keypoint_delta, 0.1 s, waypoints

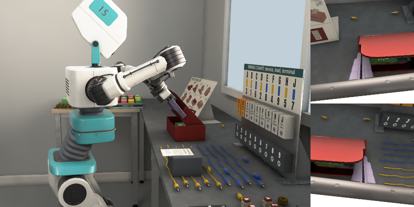R 141 309 1506, 64 76 10, 10 5 -99, 2. L 109 310 1717, 64 76 9, 20 -5 -98, 2. Base. Camera 444, 0 16 99, 100 -1 0

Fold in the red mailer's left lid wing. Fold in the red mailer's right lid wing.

R501500500497501511499502487 L501499500498501504499500496 B500500500
